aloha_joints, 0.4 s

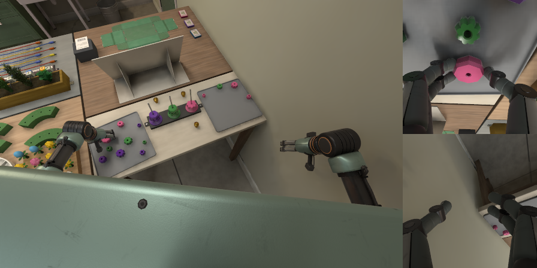R joints -17 35 122 28 -83 -72, 401 -339 171, 30 0 -95, 0 100 0, 57, tips 0 -38 146, 12 36 147, -12 36 146. L joints -8 38 77 32 -56 -66, 417 531 27, 27 15 -95, -48 88 0, 41, tips 0 30 145, 12 -28 147, -12 -29 146. Torso joints 875. Base. Camera 114 7 815, 43 5 -90, 10 -99 0
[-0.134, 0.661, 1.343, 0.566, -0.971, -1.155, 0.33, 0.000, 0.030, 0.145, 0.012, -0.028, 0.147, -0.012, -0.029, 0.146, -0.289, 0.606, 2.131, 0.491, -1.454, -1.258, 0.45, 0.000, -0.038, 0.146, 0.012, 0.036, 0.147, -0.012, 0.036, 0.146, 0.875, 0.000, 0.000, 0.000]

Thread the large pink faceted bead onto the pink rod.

[-0.178, 0.734, 1.508, 0.597, -1.067, -1.083, 0.21, 0.000, 0.019, 0.143, 0.012, -0.019, 0.144, -0.012, -0.020, 0.145, -0.289, 0.607, 2.131, 0.492, -1.453, -1.258, 0.46, 0.000, -0.038, 0.146, 0.012, 0.036, 0.147, -0.012, 0.037, 0.146, 0.875, 0.000, 0.000, -0.001]
